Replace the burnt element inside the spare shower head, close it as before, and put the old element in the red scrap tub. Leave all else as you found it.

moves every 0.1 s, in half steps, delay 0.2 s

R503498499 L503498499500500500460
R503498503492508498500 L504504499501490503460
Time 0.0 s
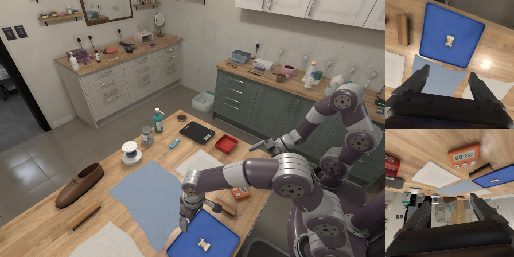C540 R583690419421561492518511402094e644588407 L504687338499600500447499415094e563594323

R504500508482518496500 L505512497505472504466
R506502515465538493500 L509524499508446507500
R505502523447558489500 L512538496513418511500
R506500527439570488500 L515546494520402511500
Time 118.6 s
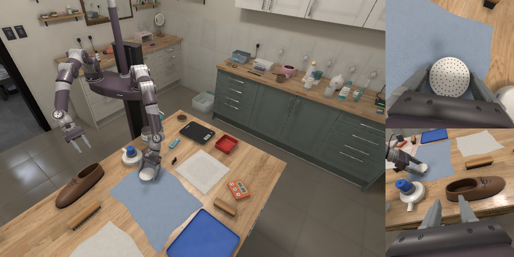C540 R360702436560565452438500422041e322625522 L442734420474582449411500546094e439636495

L499498504500500500490
L499496504500500500490
L499484502500500500490
L497468503
L487446513501504498500
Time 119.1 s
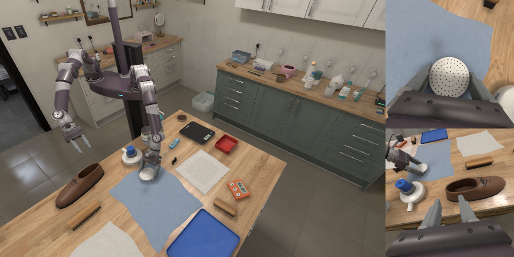C540 R360702437560565452438500422041e322625522 L442734421474582449411500546086e439636495

L477424524501506498500
L467412537500510500500
L457410549502514501500
L451416553502516501500
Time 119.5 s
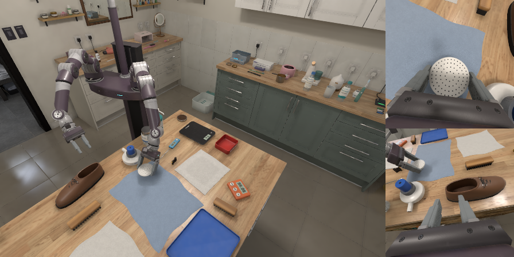C540 R360702436560565452438500422041e322625522 L440724422474582449412501547086e437626497

L446428556502516501500
L442456561502516501500
L439478564501516503500
L436490567501516503500
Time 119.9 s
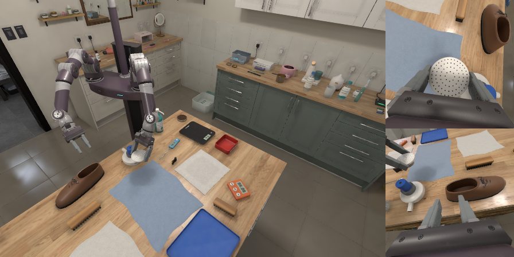C540 R360702437560565452438500422041e322625522 L430706433469582452417501556086e432607505

L438494566499516502500
L450502555500514500500
L463510541500510500500
L480512521
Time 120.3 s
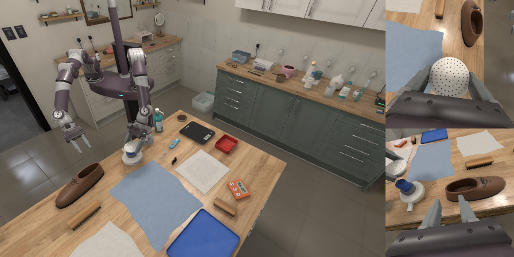C540 R360702436560565452438500422041e322625522 L418704446463582456424501565086e427600512

L493510508
hold
hold
L497498503500500500500
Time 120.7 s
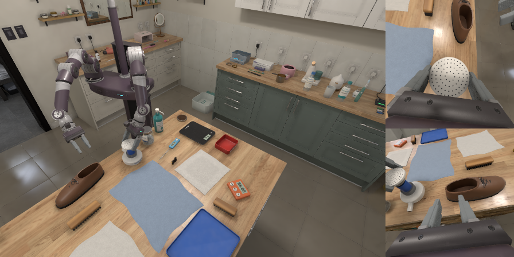C540 R360702436560565452438500422041e322625522 L413706451461582458427500568086e425600513

hold
hold
hold
hold
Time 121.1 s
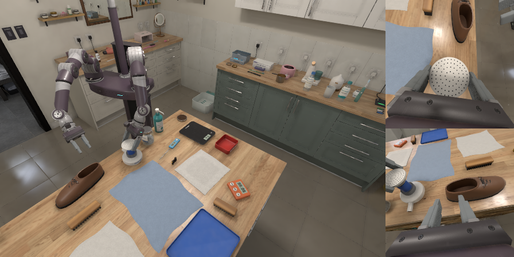C540 R360702437560565452438500422041e322625522 L413707451461582458427500568086e425600513

L499500504
L500504506
L500506506499500502500
L498508506
L499508504
L499508502
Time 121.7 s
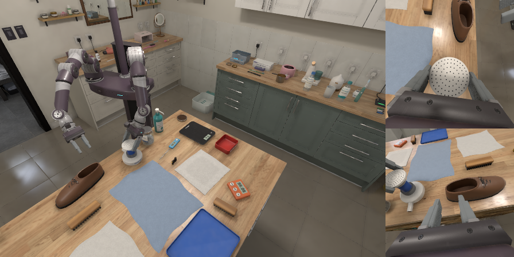C540 R360702437560565452438500422041e322625522 L413708452461582458427500568086e426601512

L499508502
L499508504
L499508504
L499508504
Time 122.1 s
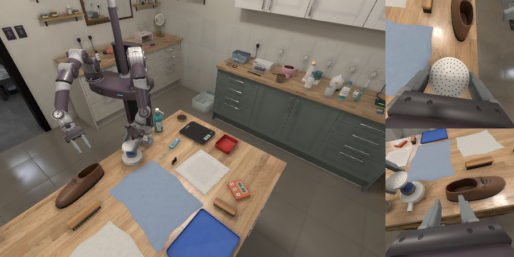C540 R360702437560565452438500422041e322625522 L413710452460582458427499568086e426603512

L499510502
L499512504
L499516504
L499520504
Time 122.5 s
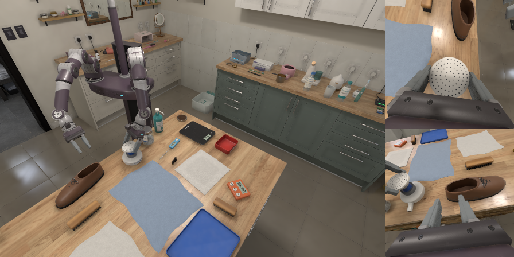C540 R360702437560564452438500422041e322625522 L413711452460581458427500568086e426605511

L499526504
L499530504
L500500500500500500500
L500500500503500499500
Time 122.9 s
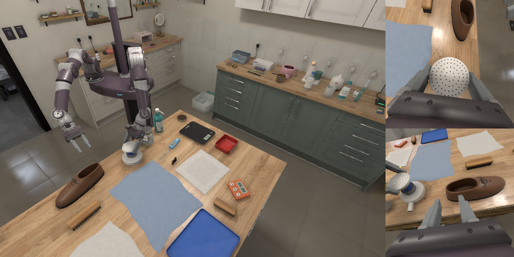C540 R360701437560564452438500422041e322625521 L413712452460581457427500568086e427605511

hold
hold
hold
hold
